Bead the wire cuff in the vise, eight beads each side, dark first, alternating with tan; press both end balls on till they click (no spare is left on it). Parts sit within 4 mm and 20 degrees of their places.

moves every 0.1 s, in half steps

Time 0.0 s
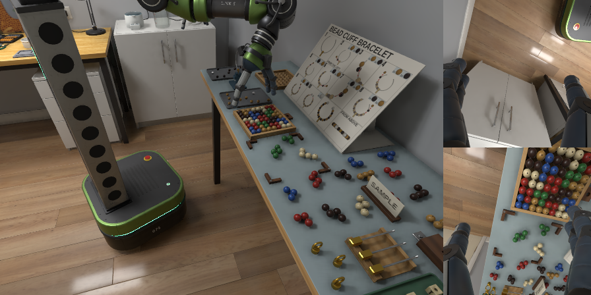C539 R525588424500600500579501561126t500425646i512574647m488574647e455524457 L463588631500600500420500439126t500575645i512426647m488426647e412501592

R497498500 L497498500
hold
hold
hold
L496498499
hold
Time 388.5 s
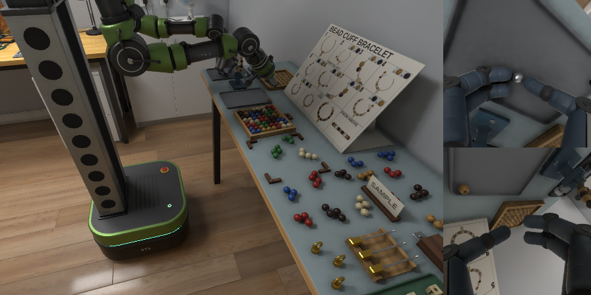C539 R541603489517566573425460553014t500484629i512515631m488515630e435560433 L507623545504600503570496571015t500517629i512485631m488485630e407560536

Lt500499500
hold
hold
hold
Lt500495500i500505500m500505500
L499500499
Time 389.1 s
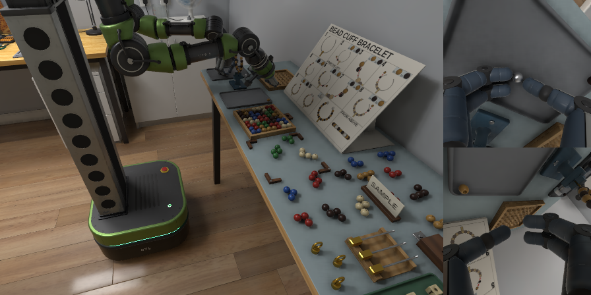C539 R541603489517566573425460553014t500484629i512515631m488515630e435560433 L507623545505600505570493571010t500514629i512487631m488487631e406560536

Lt500495500i500505500m500505500
Lt500495500i500505500m500505500
Lt500501500i500501500m500505500
Lt500501500i500500499m500505500
Lt500498499i500502499m500500499
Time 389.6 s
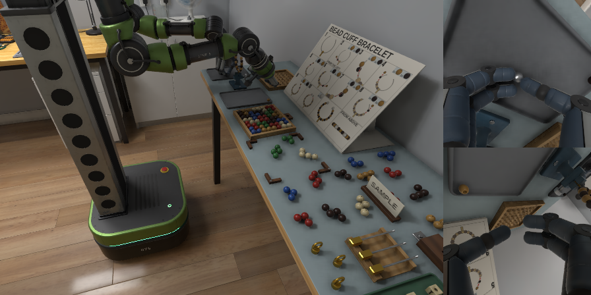C539 R541603489517566573425460553014t500484629i512515631m488515630e435560433 L507623545505600505570493571004t500512630i512489631m488494631e406560536

Li500502499
hold
Lm500499500
hold
Li500503499
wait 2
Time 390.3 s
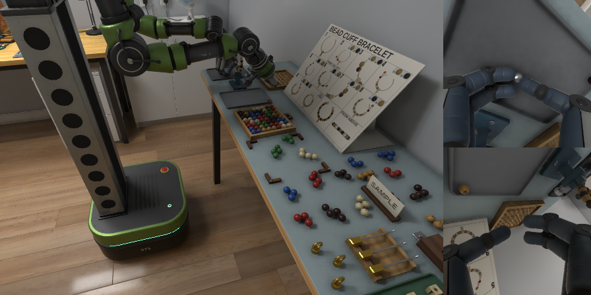C539 R541603489517566573425460553014t500484629i512515631m488515630e435560433 L507623545505600505570493571003t500511629i512489631m488492630e406560536

L497498500
hold
L499496499
L499494499
hold
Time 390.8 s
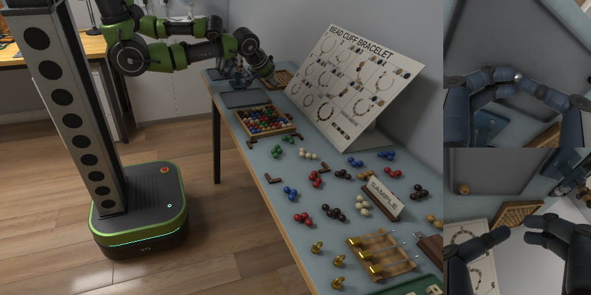C539 R541603489517566573425460553014t500484629i512515631m488515630e435560433 L507622545505600505570493571003t500510629i512489632m488492630e406560536

hold
L499496501
hold
hold
hold
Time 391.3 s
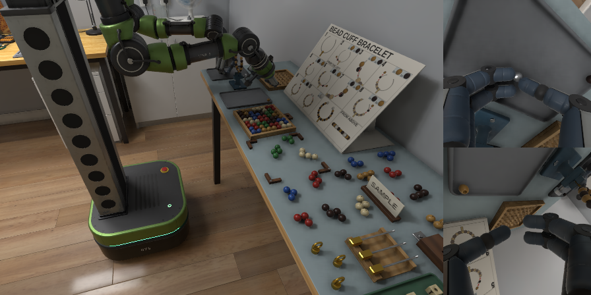C539 R541603489517566573425460553014t500484629i512515631m488515630e435560433 L507622545505600505570493571002t500510629i512489632m488492630e406560536

L499498499499500499500
L499498501496500499500
L499496501489498497500
L499494504483498497500
L500492506475498497500
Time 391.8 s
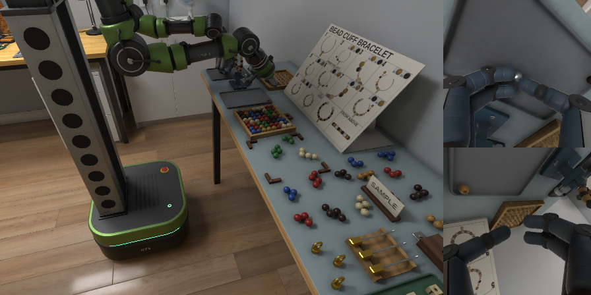C539 R541603489517566573425460553014t500484629i512515631m488515630e435560433 L507621545506600498569497572002t500510629i512490632m488492630e406561536

L499490507467498496500
L500488508460498494500
L500486508455498494500
L500486511452498494500
L500486511452498494500
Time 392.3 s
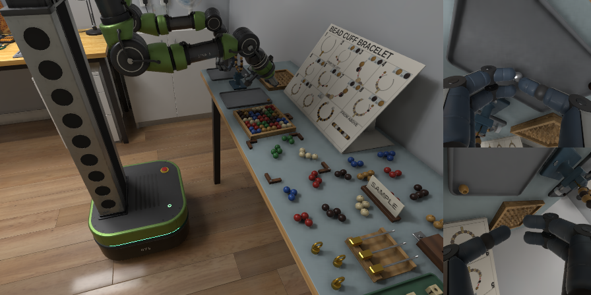C539 R541603489517566573425460553014t500484629i512515631m488515630e435560433 L508619546509595470568516571002t500510629i512490632m488492630e405561538

L500486511451498493500
L501486510452498494500
L503482508453498496500
L503476506456498496500
L504456499462498496500
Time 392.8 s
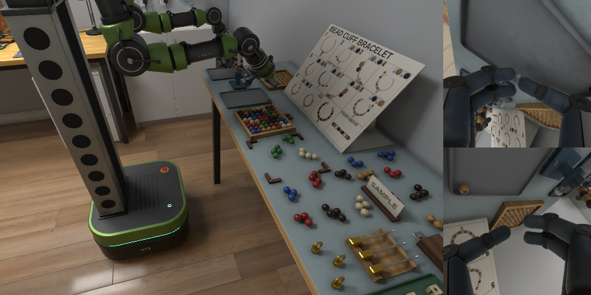C539 R541603489517566573425460553014t500484629i512515631m488515630e435560433 L509615547513580441568536564002t500510629i512490632m488492630e407560540

L504434490467500496500
L508414480477500497500
L510404473
L511402466
L513402462
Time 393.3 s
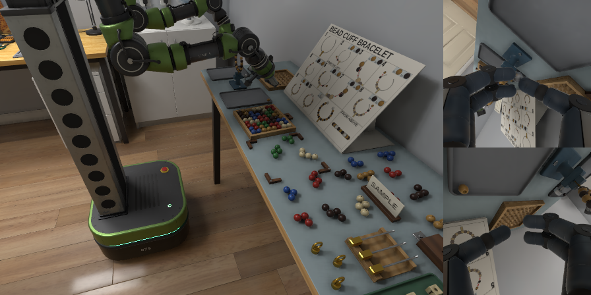C539 R541603489517566573425460553014t500484629i512515631m488515630e435560433 L511598542515572432569542559002t500510629i512489632m488492630e409560542

L516406456
L517408449
L518416439
L521426431
L523446421
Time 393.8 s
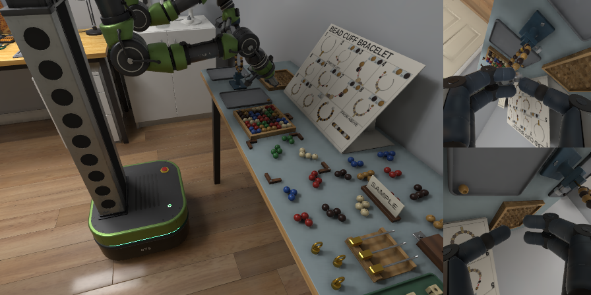C539 R541603489517566573425460553014t500484629i512515631m488515630e435560433 L515581531514572432569542559002t500510629i512489632m488492630e413559541

L524466417
L523492421497500500500
L520512432
L513524448
L508526460
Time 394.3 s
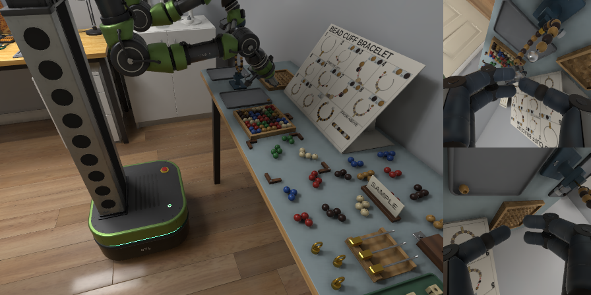C539 R541603489517566573425460553014t500484629i512515631m488515630e435560433 L519581517514571431569543559002t500510629i512489632m488492630e417559538

L506522475
L501516484
L500508492
hold
hold
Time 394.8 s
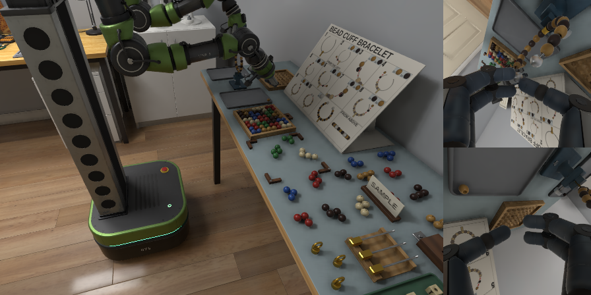C539 R541603489517566573425460553014t500484629i512515631m488515630e435560433 L520584514514571431569543559002t500510629i512489632m488492630e416559538

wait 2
L497500500
L499500499499502501500
L499502499
L500500497496502501500
L499500499496502501500
L499500499496504501500
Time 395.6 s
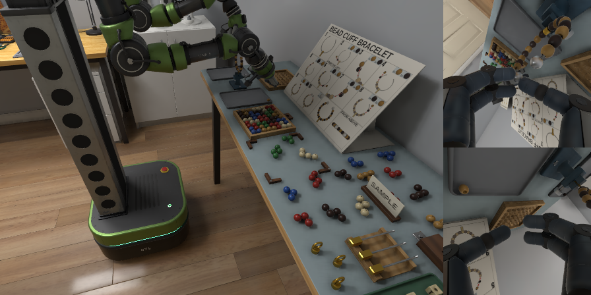C539 R541603489517566573425460553014t500484629i512515631m488515630e435560433 L520584514513570430569545557002t500510629i512489632m488492630e417558538

L499502499
L500502497497504503500
hold
L500500497497504503500
L497502497
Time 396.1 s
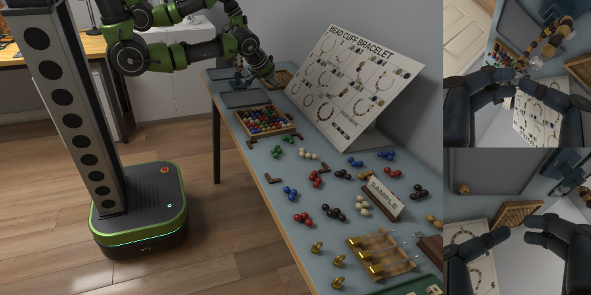C539 R541603489517566573425460553014t500484629i512515631m488515630e435560433 L520585513510569428570547555002t500510629i512489632m488492630e418558538

L497502497497504503500
L497502497
L499500499496502501500
L499500499496502501500
L499502499496504501500
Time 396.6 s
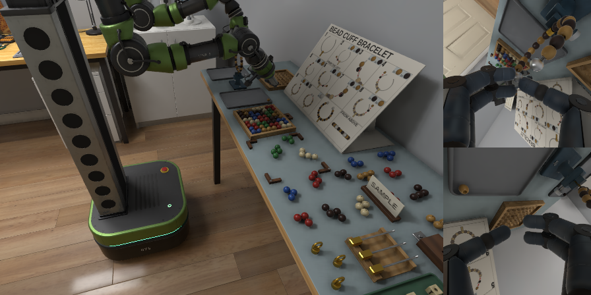C539 R541603489517566573425460553014t500484629i512515631m488515630e435560433 L520585513507567426570549552002t500510629i512489632m488492630e419558538

hold
L500502497497504503500
hold
L500500497497502503500
L497500497
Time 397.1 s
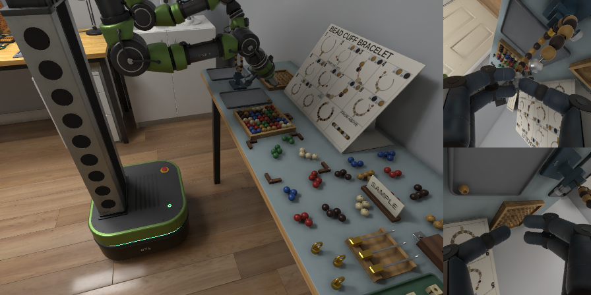C539 R541603489517566573425460553014t500484629i512515631m488515630e435560433 L520586512505566425570551549002t500510629i512489632m488492630e421557538

L497500497496502501500
L499502496
L499504496497504500500
L500506494
L500506492500502500500
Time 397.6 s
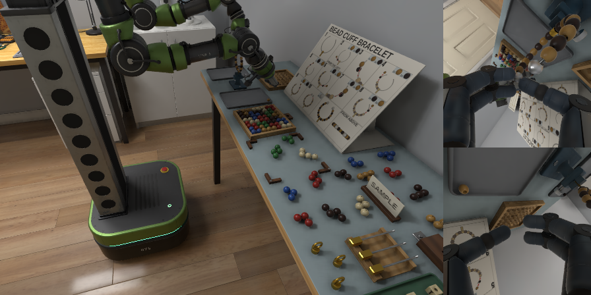C539 R541603489517566573425460553014t500484629i512515631m488515630e435560433 L520587511503565424571553547002t500510629i512489632m488492630e421557539

L500506492
L499504493
L499502496
hold
hold
